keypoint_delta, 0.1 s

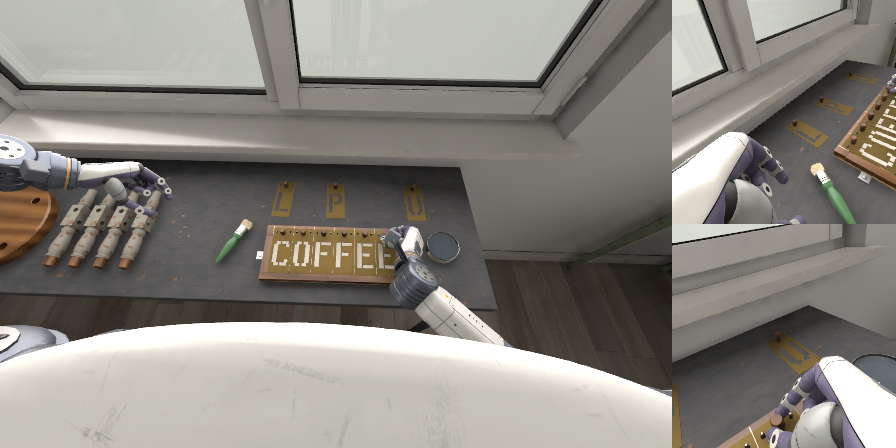R 141 635 333, -44 71 55, 78 0 62, 3, tips 15 34 124, 16 58 125, 7 45 63, -10 42 56, -22 42 51. L -401 488 335, 40 88 -25, -53 0 -85, 21, tips 15 -21 124, 15 -72 125, 6 -43 74, -10 -41 66, -21 -40 59. Base. Head 4 60. Camera 1439, 0 87 50, 100 0 0

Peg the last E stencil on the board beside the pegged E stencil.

R500500501503500503496500497t501514496i502488496m500500500r500500500l500500500 L500500500497500497502500504t499503501i501495501m500500505r500500499l500500500 B500500500
